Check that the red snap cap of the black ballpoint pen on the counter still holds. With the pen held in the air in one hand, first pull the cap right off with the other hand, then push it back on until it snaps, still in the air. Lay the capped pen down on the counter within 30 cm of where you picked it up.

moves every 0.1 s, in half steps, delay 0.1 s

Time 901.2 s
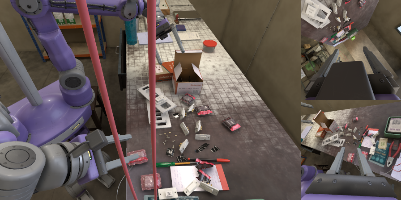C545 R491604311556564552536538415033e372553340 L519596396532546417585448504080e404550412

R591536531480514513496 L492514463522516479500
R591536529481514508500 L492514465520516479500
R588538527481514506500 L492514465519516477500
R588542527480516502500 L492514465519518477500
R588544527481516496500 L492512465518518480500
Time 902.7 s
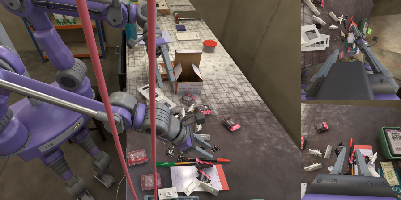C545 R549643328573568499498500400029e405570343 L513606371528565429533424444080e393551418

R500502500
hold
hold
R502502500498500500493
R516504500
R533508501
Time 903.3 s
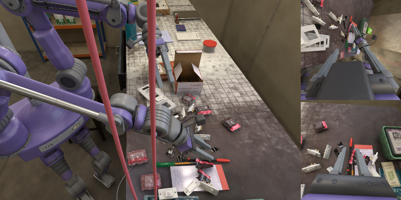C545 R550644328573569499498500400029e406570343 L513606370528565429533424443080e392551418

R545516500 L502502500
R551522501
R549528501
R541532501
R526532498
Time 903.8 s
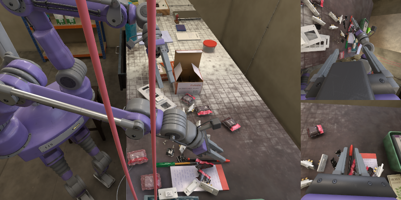C545 R562650328573569499498500400022e416580342 L513606370528565429533424443080e392551418

R514528499
R504522499
R500514500
hold
R500502500
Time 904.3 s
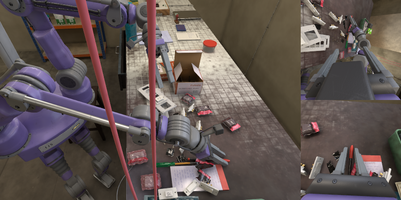C545 R565655328573569499498500400022e420586342 L513606370528565429533424443080e392551418

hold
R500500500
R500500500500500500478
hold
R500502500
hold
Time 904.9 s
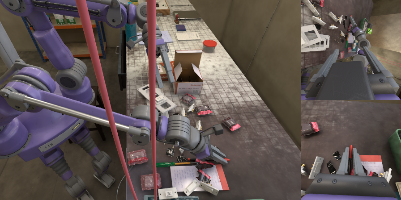C545 R565656328573569499498500400011e420586342 L513606370528565429533424443080e392551418

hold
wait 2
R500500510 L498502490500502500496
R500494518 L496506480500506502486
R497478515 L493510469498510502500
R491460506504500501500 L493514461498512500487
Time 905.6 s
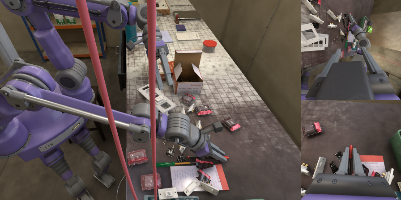C545 R565655330573569498498499400011e420585343 L512607367526565429532425442066e393551419

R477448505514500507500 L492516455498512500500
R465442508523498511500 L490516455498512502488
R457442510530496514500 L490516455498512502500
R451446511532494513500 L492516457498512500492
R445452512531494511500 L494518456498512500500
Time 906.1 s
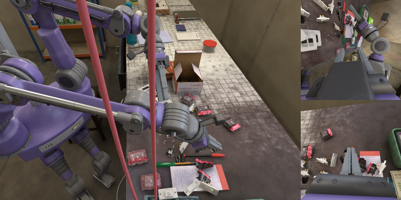C545 R556640332566574513499517402000e414579342 L510611355517564425526424440035e399550420

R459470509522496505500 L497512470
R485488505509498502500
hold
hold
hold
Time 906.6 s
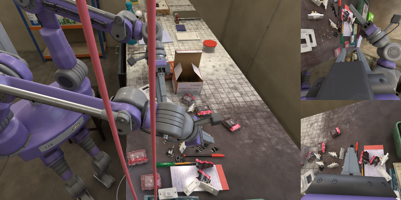C545 R550635334563574523501530404000e409574340 L510613350513564424523424440034e403549420

R483504498493502497510 L486500509500498500500
R467510497485502495527 L470500521500496500500
R448518497475502491500 L454500531500494500500
R438526498471502488516 L450500534502494500500
R442534497471502488500 L459500528502496500500
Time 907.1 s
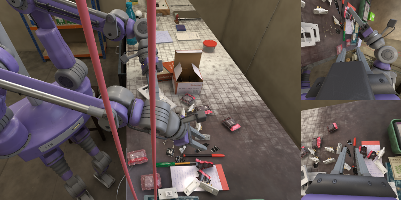C545 R542638333567573513500517401033e402568342 L503613355516564425525424441034e395550422

R456538496475502489500 L473500518500496500500
R477536497482502494500 L488500511500498500500
R492530500491500498500
R500520500
R500508498500500500500
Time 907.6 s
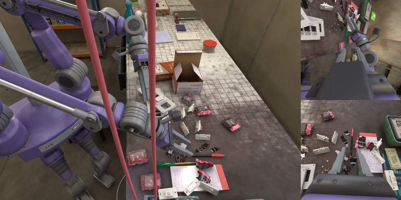C545 R534647333572569500500500400034e395562344 L498613359518564425526424441034e386552423

hold
R500500500
hold
hold
R500500500500500500485
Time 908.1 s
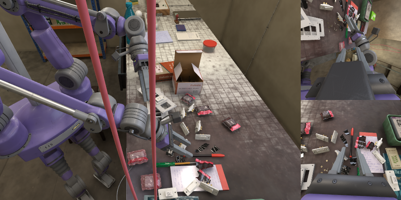C545 R534647332572569500500500400034e395562344 L498613359518564425526424441034e386552423

hold
hold
hold
R502502500
R510508498
R518516496
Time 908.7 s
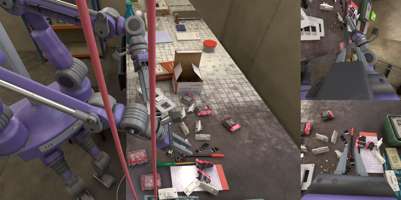C545 R534647332572569500500500400019e395562344 L498613359518564425526424441034e386552423

R514524497
R506530499
R500526500500502500500
R500520500
R500514500
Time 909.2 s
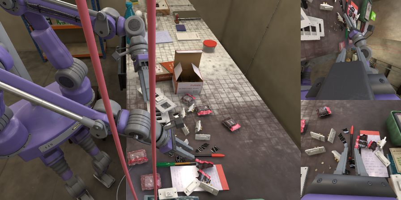C545 R536654332572569499499500400019e400566344 L498613359518564425526424441034e386552423

R500510500
R500506500
hold
hold
R500502500500500500481
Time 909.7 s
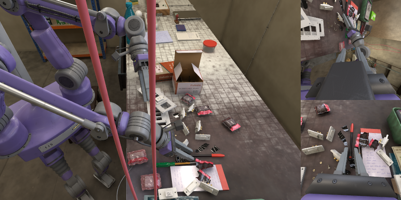C545 R536656332572569499499500400019e401566343 L498613359518564425526424441034e386552423

hold
hold
hold
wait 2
R498488502 L520502499502498500500
R495470503500498502500 L544502496503496497500
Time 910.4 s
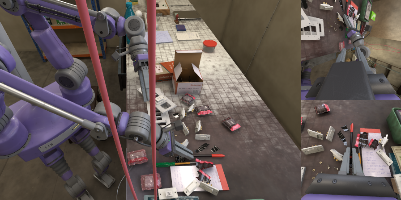C545 R536656332573569499499500400006e401566343 L498613359518564425526424441034e386552423

R488452503501490504500 L570502494507494496500
R480442504501484506500 L588504492509492496500
R475438508503478505500 L598506488509490494500
R473438508503476503500 L597508486509492494500
R471438509504476501500 L595510485509492494500
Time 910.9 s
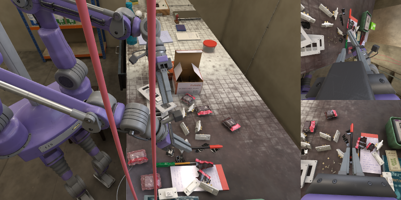C545 R532643333569572508510501400006e394562343 L517614357524568431527427438034e402549420

R468442511504476499500 L590514482507492494500
R469450509503478497500 L579520476507494494500
R473458508505480497500 L561522472505498495500
R479468507503486497500 L539522473503500495500
R484478504502490498500 L520520479503500495500
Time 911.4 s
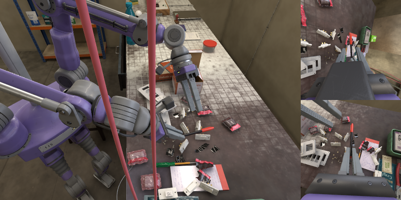C545 R524628336566571525530505405006e385557343 L539619351530571437527430434034e422551416

R491490504 L506512488
L501504496
hold
hold
hold
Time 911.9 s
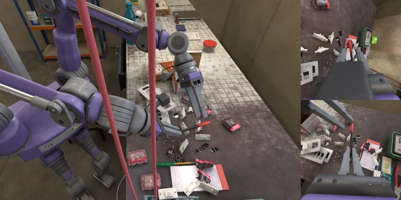C545 R522625336566570528535505406006e383556343 L542621348532571438526430433034e425552415

hold
L503510493500500500489
L507520486
L512526479
L513528477
L510524481
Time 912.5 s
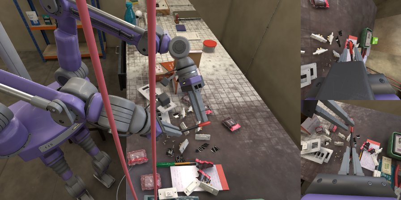C545 R522626336566570528535505406006e383556343 L543625346532571438526430433023e427552414

L506518488
L503510493
hold
hold
hold
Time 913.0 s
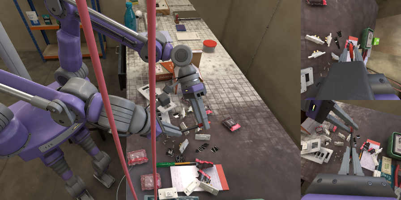C545 R522626336566570528535505406006e383556343 L545629342532571438526430433023e431553412

L500500500500500500477
hold
hold
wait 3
L507500505
L516500507
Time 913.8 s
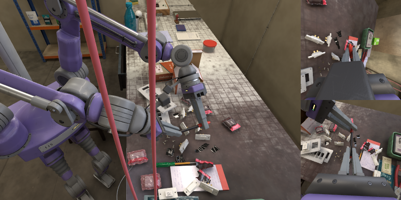C545 R522626336566570528535505406006e383556343 L545629342532571438526430433010e431553412

L525500511500500500500
L529500512
L538500514
L542500515
L542502515
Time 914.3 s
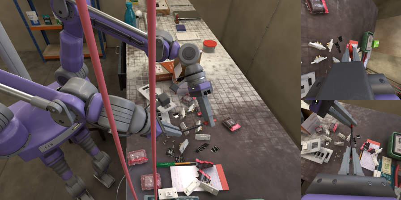C545 R522625336566570528535505406006e383556343 L552629345532571437526430433010e436555411

L538502514
L527500510
L518500508
L509500504
hold
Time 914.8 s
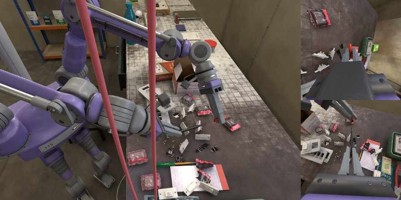C545 R522626336566570528535505406006e383556343 L560629348532571437526430433010e443558411

hold
hold
L489500496
L478500493
L469498489
L466498487
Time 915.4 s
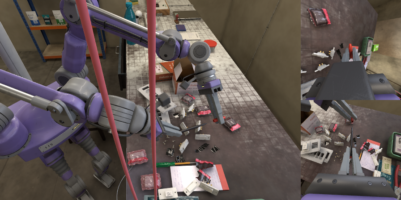C545 R522626336566570528535505406006e383556343 L558629348532571437526430433010e441557411

L466500487
L466500487
L464500488
L464500488
L468500487
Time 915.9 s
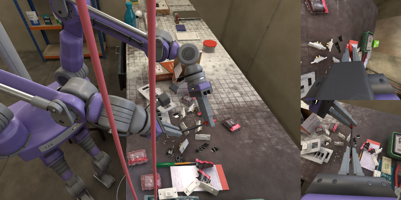C545 R522626336566570528535505406006e383556343 L549629344532571438526430433010e434555412

L473500490
L476500493
L478500493
L482500492
R511500502502502498500
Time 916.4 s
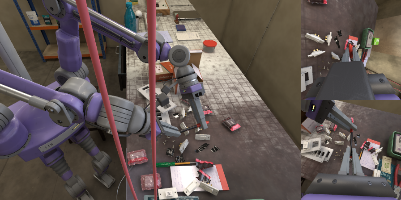C545 R521625336565570528535505407006e383556343 L543629342533571438526430434010e429553413

hold
hold
L495500497
L502500502
L507500503
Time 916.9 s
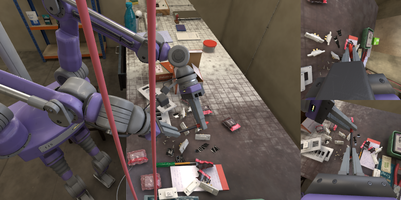C545 R521625336565571528535505406006e383556343 L543629342533571438526430434010e429553413

L509500502
L505500503
hold
hold
hold
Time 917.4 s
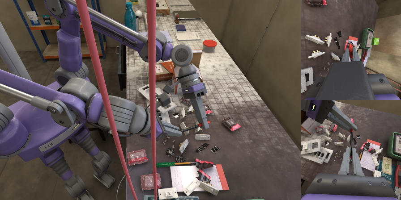C545 R522626336566570529535505406006e383557343 L545629343532571437526430433010e431553412

L502500502500500500514
hold
hold
L500500500
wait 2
R504506499500502500500 L495492507500500500508
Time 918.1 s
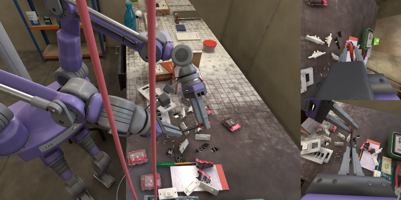C545 R522625336566570528534505406006e383556343 L545629343532571437526430433024e431553412

R514518497498508502500 L490476521500498500500
R525534492497516503500 L484460537500494500500
R537550490495524503500 L478448548502492500500
R541558489494530501500 L476446548502492500500
R538564487496532499500 L480450546500492500500
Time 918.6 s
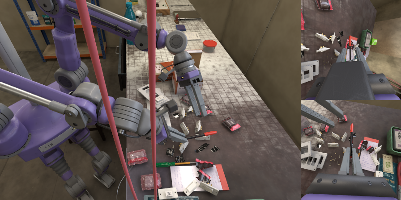C545 R529634334568572517521503402006e388559343 L541619351535572440529431434032e423551415

R534564488495528495500 L484460537500492498500
R527562492497524495500 L489470525
R519554494499518494500 L493482514500498500500
R514546497 L497494507
R508536498
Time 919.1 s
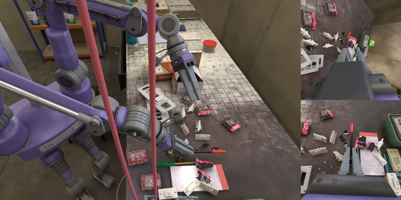C545 R536650332573569500499500400006e397564344 L538611359538572441531430435032e414550418

R502526500
R500516500
R498510500
R500506500
R500502500
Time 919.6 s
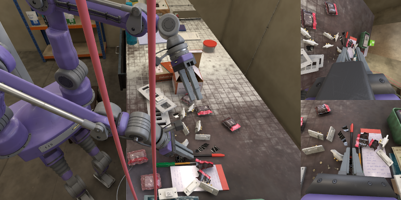C545 R536656332573568500500500400006e401566343 L538611359538571441531430435032e414550418

L500500500
hold
hold
R500502500498500502513
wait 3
R499492504
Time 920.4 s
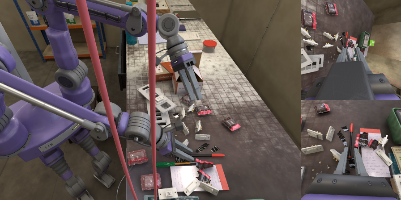C545 R536656331572569499499500400019e401566343 L538611358538571441531430435032e414550418

R493474504
R480452501
R465434500
R457424500502500500529
R451424501
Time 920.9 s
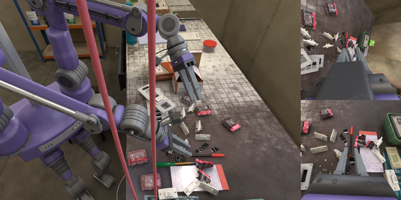C545 R532646332572569499500500400019e394562344 L538611359538571441531430435032e414550418

R453436500
R461452501
R477470499
R492488500
hold
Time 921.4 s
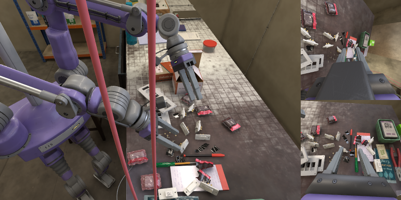C545 R521631332572569500500500400048e379555346 L538611359538571441531430435032e414550418

hold
hold
hold
hold
hold
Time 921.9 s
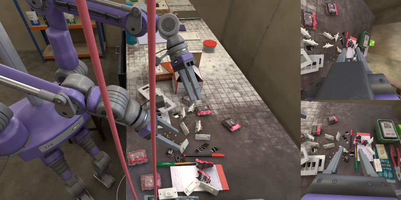C545 R521631332572569500500500400048e379555346 L538611359538571441531430435032e414550418

hold
hold
hold
hold
hold
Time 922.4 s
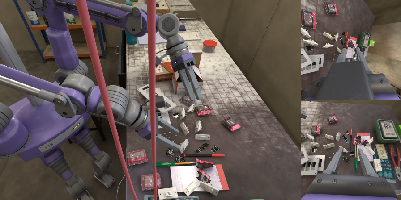C545 R521631332572569500500500400048e379555346 L538611359538571441531430435032e414550418

done
